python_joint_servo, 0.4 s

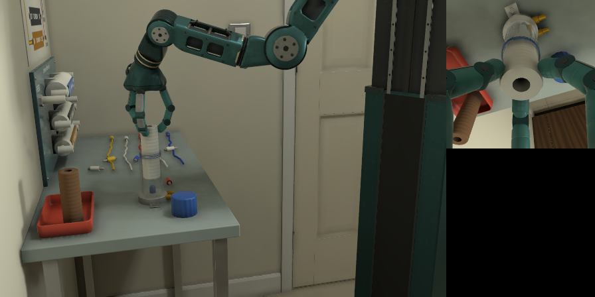R joints 39 27 81 -23 -75 -144, 444 -346 184, 0 0 -100, -26 97 0, 36, tips 0 -26 152, 24 14 152, -22 13 151. Torso joints 824. Base. Camera 977 670 440, -57 -77 -27, -80 60 -2
arm.servo_j([0.674, 0.463, 1.414, -0.407, -1.308, -2.519])
arm.gripper.move(0.036)
arm.move_thumb(0.000, -0.026, 0.152)
arm.move_index(0.024, 0.014, 0.152)
arm.move_middle(-0.022, 0.013, 0.151)
torso.move(0.824)
base.move(0.000, 0.000, 0.000)

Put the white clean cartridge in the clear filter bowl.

arm.servo_j([0.675, 0.450, 1.334, -0.420, -1.218, -2.478])
arm.gripper.move(0.022)
arm.move_thumb(0.000, -0.015, 0.147)
arm.move_index(0.009, 0.002, 0.144)
arm.move_middle(-0.009, 0.005, 0.145)
